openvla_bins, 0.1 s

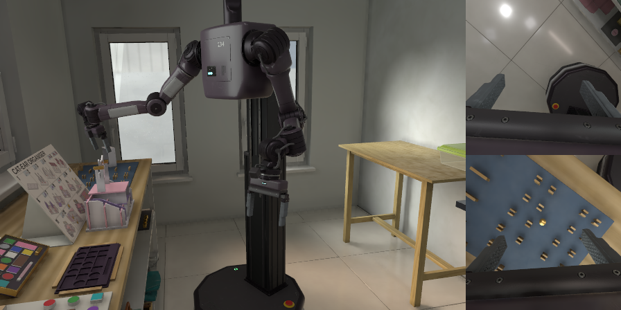R -651 -32 1687, 19 89 41, 77 12 -63, 110. L 100 190 1041, -9 99 10, -75 -13 65, 110. Base. Camera 1251, -3 -97 -22

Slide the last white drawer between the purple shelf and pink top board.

128 128 128 128 128 128 255 128 128 128 128 128 128 255 128 111 126
